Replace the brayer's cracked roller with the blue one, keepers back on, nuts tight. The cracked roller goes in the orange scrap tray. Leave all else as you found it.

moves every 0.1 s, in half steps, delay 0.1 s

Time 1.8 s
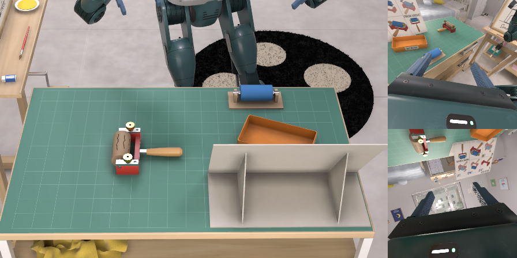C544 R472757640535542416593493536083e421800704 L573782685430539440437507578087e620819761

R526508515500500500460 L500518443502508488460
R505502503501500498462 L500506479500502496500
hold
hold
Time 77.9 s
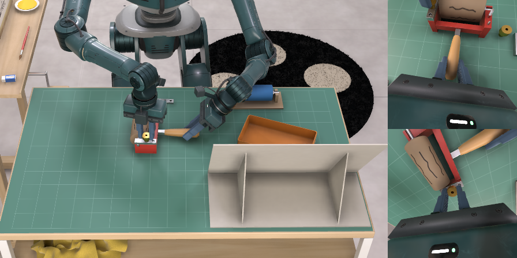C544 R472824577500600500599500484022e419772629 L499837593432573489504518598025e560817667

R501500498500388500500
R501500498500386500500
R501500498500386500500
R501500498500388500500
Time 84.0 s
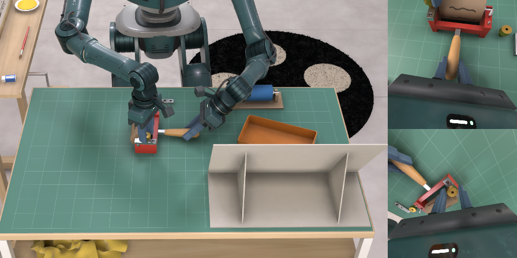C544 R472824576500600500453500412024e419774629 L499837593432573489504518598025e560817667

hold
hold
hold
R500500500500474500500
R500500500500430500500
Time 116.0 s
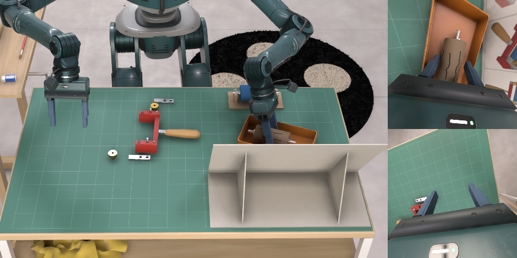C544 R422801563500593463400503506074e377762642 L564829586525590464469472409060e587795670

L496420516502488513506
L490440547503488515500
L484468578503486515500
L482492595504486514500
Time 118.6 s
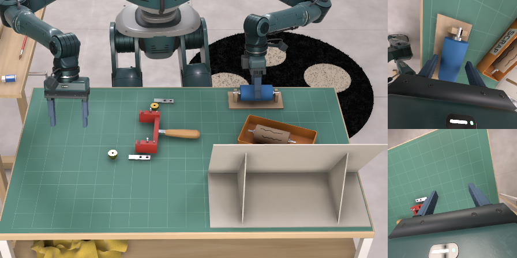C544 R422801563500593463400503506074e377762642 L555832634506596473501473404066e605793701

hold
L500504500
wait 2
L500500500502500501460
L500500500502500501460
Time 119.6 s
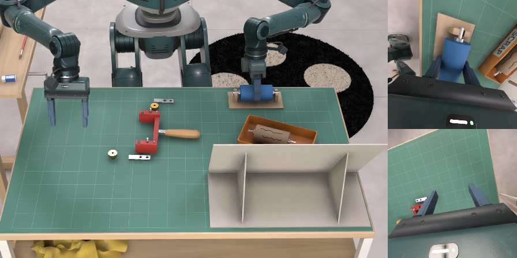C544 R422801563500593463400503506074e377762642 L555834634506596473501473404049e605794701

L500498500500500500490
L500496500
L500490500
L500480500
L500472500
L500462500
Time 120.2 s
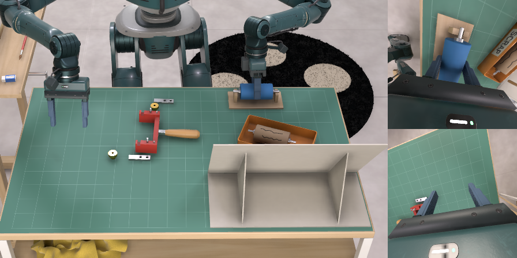C544 R422801563500593463400502506074e377762642 L555832634506596474501474404049e605793700

L500458500
L500460500
L500472500
L500486500
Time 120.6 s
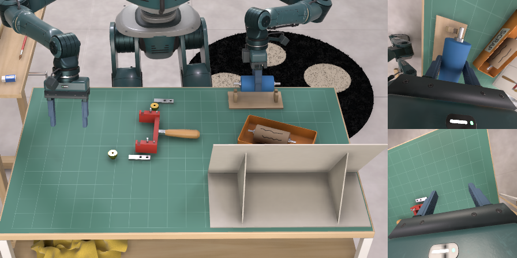C544 R422801563500593463400503506074e377762642 L555823634506596473501473404049e605791698

hold
hold
L492480498501512498500
L480464491502524496500
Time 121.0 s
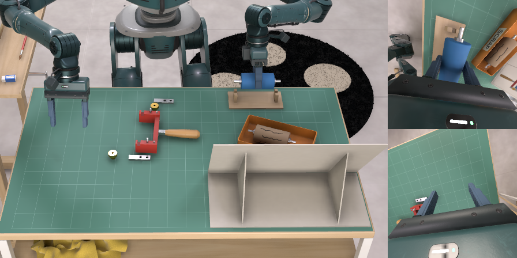C544 R422801563500593463400502506074e377762642 L555822634506596474500474404049e605791697

L455470478502532496500e480500445
L433490468504536497500e471496429
L423498462505538496500e468486421
L421500461505538496500e466478422
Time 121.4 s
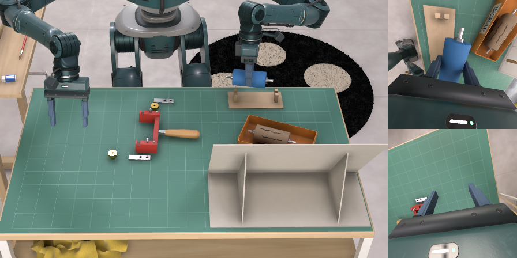C544 R422801563500593463400502506074e377762642 L544817629502597475476476406049e599790683

L419498460504538497500e459480425
L419498460504536497500e454492431
L420498463502536496500e445498433
L422498464502538496500e443496439
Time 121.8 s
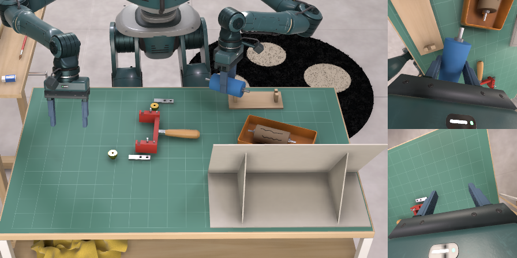C544 R422801563500593463400502506074e377762642 L529817622499598478453480414049e591787671

L421498461504538497500e446476440
L421498461504538497500e442472443
L421498461504538497500e437484449
L421498461504536497500e430488452
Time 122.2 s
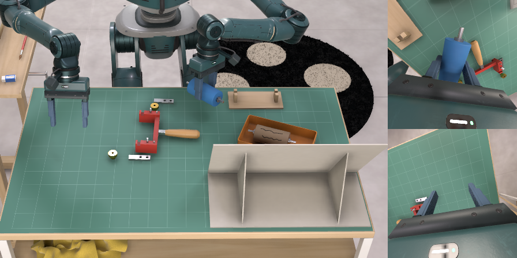C544 R422801563500593463400502506074e377762642 L510817613496598482428485433049e575783655

L421498461502536496500
L421498461502538496500
L423498462504538497500
L423498462504538497500
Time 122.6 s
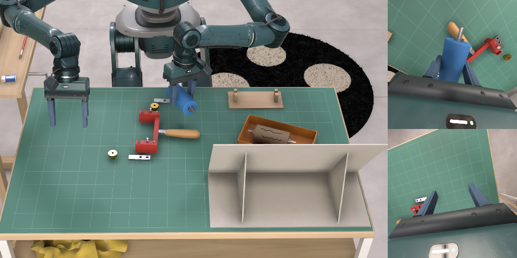C544 R422801563500593463400502506074e377762642 L495817606495599486413489452049e563781648

L421498461502536496500
L423500462502536496500
L424502465502538496500
L432506467504536497500
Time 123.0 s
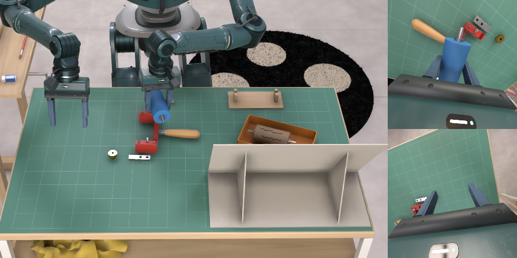C544 R421801563500593463400502506074e377762642 L478817598495599491403493477049e544777643

L455522478503532499500
L479536488501526498500
L495530497500514500500
L500510500500504500500
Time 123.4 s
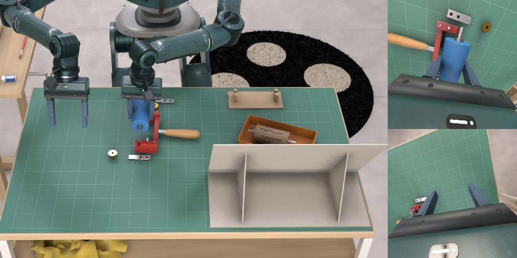C544 R422801563500593463400502506074e377762642 L468823593495600495400496502049e529776643

hold
hold
L500498500500500500500
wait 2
L504508502506500501500
L505518503512500500500
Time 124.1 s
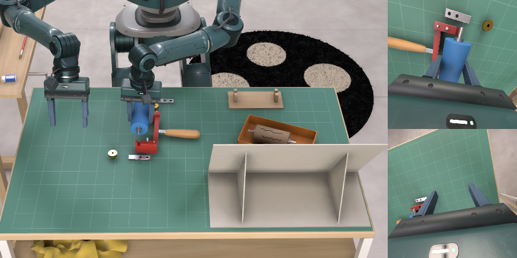C544 R422801563500593463400503506074e377762642 L468823593495600495400495503049e530776643

L503524504512500500500
L499524502509500500500
L500522500
L498516499503500499500
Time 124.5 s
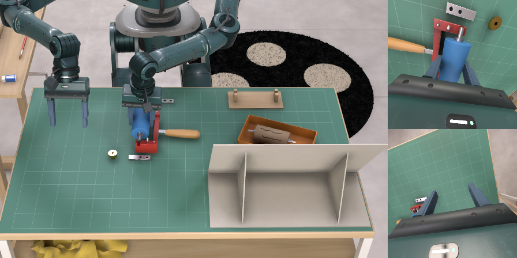C544 R421801563500593463400503506074e377762642 L469829594495600503400495502049e527778643

L498508499
hold
L502500496
L501500494
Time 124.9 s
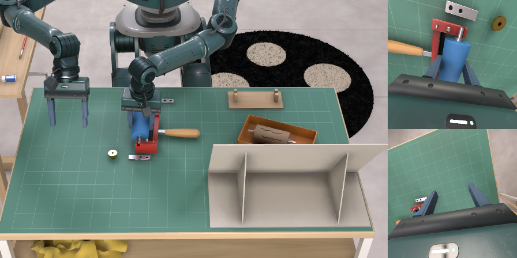C544 R421801563500593463400503506074e377762642 L468830594496600504400495503049e525778643

L500500496497498501500
L501502498496498500500
L501504498493500501500
L501506498491500500500
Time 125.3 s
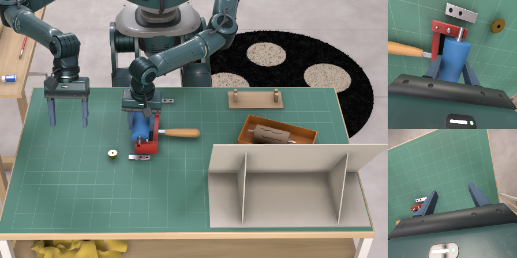C544 R422801563500593463400503506074e377762642 L468831593495600501400495502049e527779643

L500508500493500501500
L499510502
L499512502500500500500
L496514503
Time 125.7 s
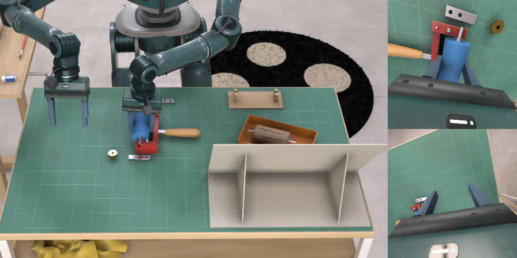C544 R422801563500593463400503506074e377762642 L468832592495600495400495502049e529780643

L498514504
L498516504
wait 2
L498494504
L498474504
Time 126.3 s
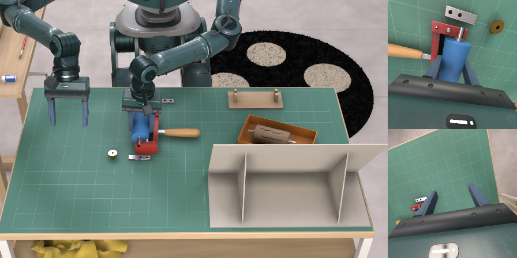C544 R422801564500593463400502506074e377762642 L468832593495600496400495503049e529780643

L497456501
L499454502
L500472500
L500488500
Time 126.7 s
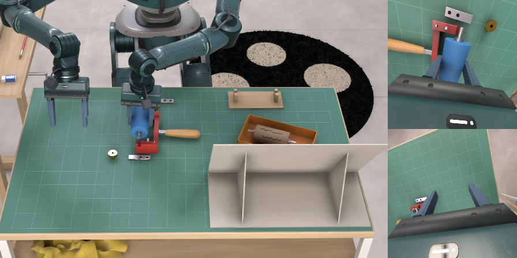C544 R421801563500593463400503506074e377762642 L468825593495600497400495502049e529777643

hold
hold
hold
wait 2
L502506501504500500500
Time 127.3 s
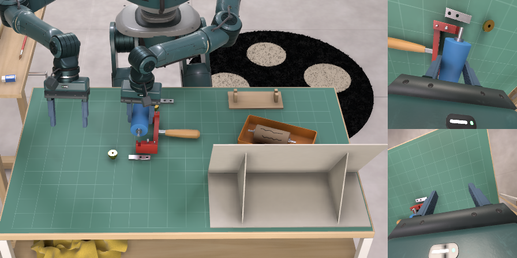C544 R422801563500593463400503506074e377762642 L468824593495600497400495502049e529776643

L505514503507498499500
L504520502509498500500
L502522501509498500500
L500522500
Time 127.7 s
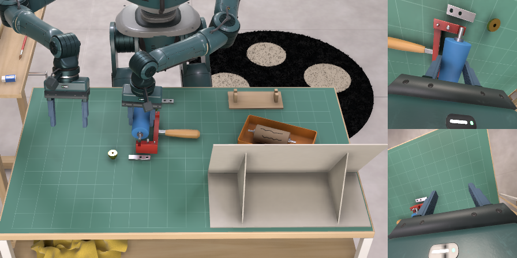C544 R422801563500593463400502506074e377762642 L469828593495600503400495501049e526777643

L497516501
L498508499
hold
L500500496
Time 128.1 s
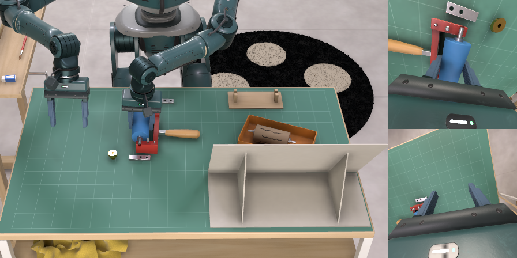C544 R422801563500593463400503506074e377762642 L468830593495600504400495501049e526778643

L502500492
L501500494498500499500
L501502498496500500500
L500504500491500500500
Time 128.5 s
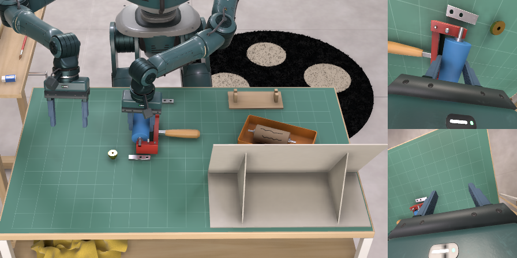C544 R421801563500593463400503506074e377762642 L468831592495600502400495501049e525778643

L501504498491500500500
L498506499494500499500
L497510501
L498510504
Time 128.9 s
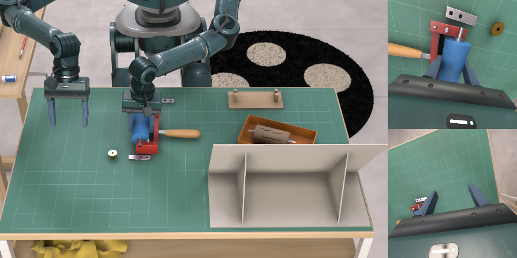C544 R421801563500593463400503506074e377762642 L468832592496600497400496501049e527779643

L499510502
hold
L500502500
hold
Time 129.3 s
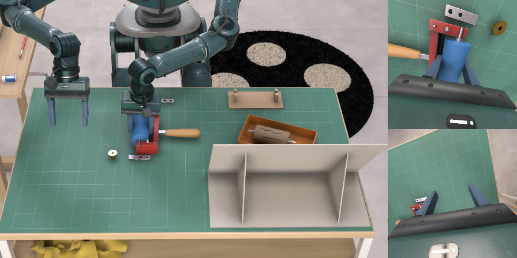C544 R422801563500593463400503506074e377762642 L468834592496600497400496501049e527780643

hold
L500504500500500500510
L500504500500500500506
hold
hold
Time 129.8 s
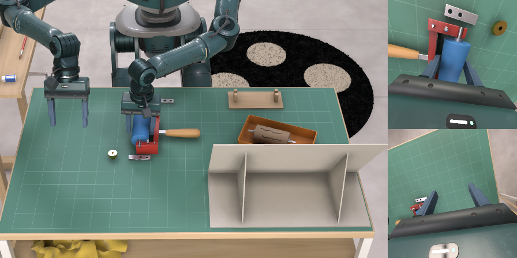C544 R421801563500593463400503506074e377762642 L468834592496600496400496501055e527780643

hold
hold
L498476499498504508500
L496452498493510517500
L501436498489514524500
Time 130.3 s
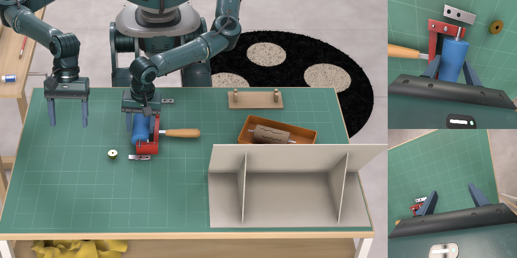C544 R421801563500593463400503506074e377762642 L467831592492600496400492503055e529780643

L507436499488516525487
L523450499487516527500
L542470498487516527500e584528517
L560488499489516528500
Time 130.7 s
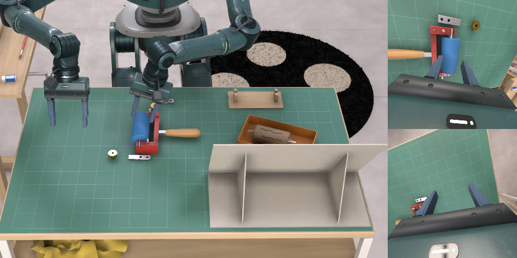C544 R421801563500593463400503506074e377762642 L472819592470595489406472518042e547781644

L571496500489516528500
L574500502487516527500
L574500502487516527500
L572500501489516528500
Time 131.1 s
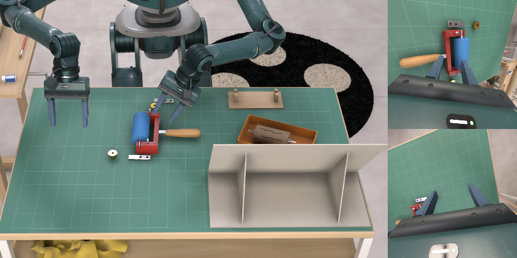C544 R422801563500593463400503506074e377762642 L487819592449585486417455532042e566789652

L570500502489514528500
L558500502490512522500
L545500502488516514500
L523500499467540502500
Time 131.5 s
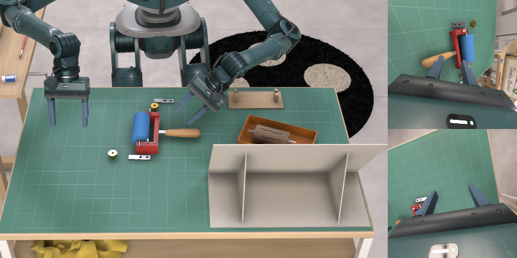C544 R422801563500593463400503506074e377762642 L500819592434574487429445545042e577795661

L507502499441566490500
L500502500426578484500
L500500500423580482500
L500500500423582482500
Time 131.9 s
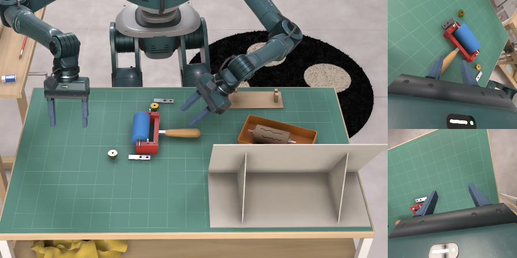C544 R421801563500593463400503506074e377762642 L501819592433573487458477588042e577796661

L500500500429576484500
L498500499456548489500
L500500500482518495500
hold
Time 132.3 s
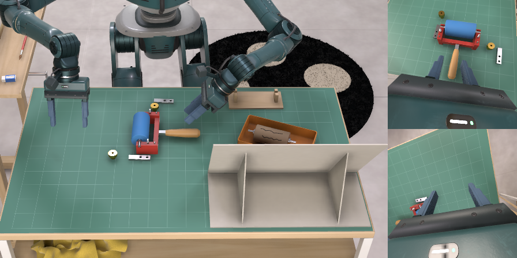C544 R422801563500593463400503506074e377762642 L501819592433573487501518598042e577796661

hold
hold
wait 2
L498520499
L497542501
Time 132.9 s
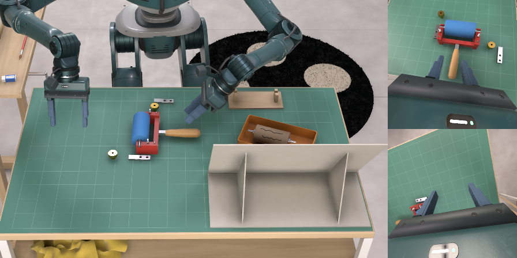C544 R422801563500593463400503506074e377762642 L501820592433573487501518598042e577796662

L496558503
L497560501
L497552501
L500540500
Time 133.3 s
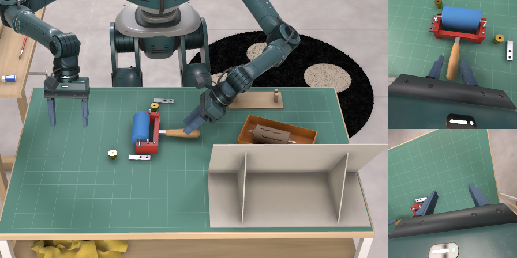C544 R422801563500593463400503506074e377762642 L500831592433573487501518598042e576800663

L500530500
L500524500
L500514500
hold
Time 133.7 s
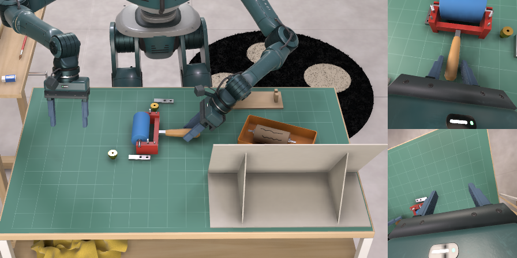C544 R422801563500593463400503506074e377762642 L500837592433573487501518598042e575803664

L500504500
hold
L500504500500498500460
L500504500500498500460
L500502500500500500462
L499502497
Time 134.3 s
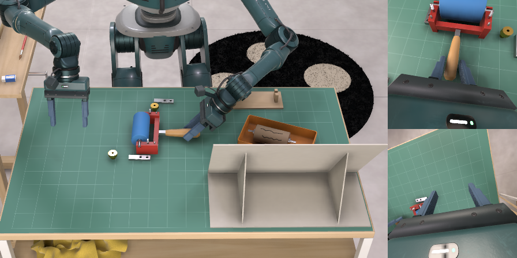C544 R422801563500593463400503506074e377762642 L500837593433573487500518598026e575803665

hold
hold
hold
hold
R521510503504498500500
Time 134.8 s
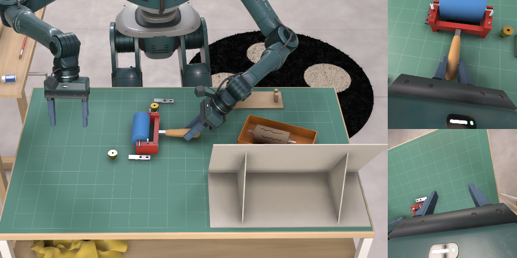C544 R422801563500593463400503506074e377762642 L500837593433573487501518598025e575803665

R544518506509498500500
R570528509515500502500
R587534512518500501500
R596538512520500502500
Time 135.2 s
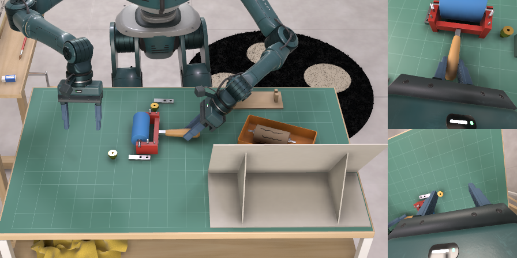C544 R435806565500596472400502505074e388763636 L500837593433573487501518598025e575803664

R595538514520500502500
R599540516521500500500
R597542515521500500500
R589546513521498500500
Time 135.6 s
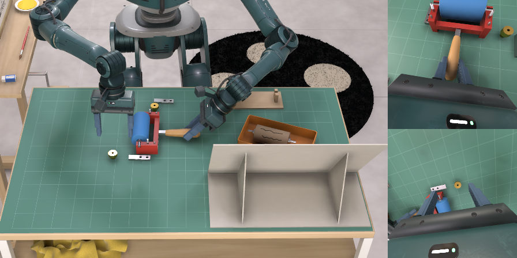C544 R456815567500599487400501506074e407765630 L500837593433573487501518598025e575803664

R574554511520498502500
R544556508516500500500
R516550504512500500500
R501530503
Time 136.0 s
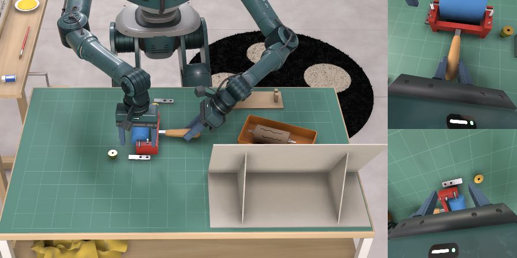C544 R466826569500600500400500505074e422770629 L500837593433573487501518598025e575803664

R500510500
hold
R500500500
hold
hold
